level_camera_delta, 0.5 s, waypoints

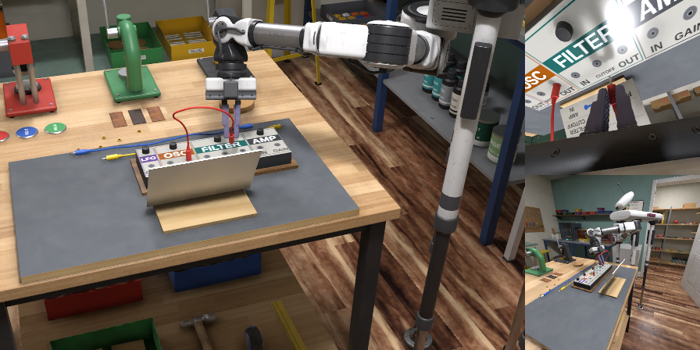R -55 792 1366, 2 89 -46, 100 -1 3, 10. Base. Camera 909, 1 55 83, 100 -2 0

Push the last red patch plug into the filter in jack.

R443511504458466493490 B500500500
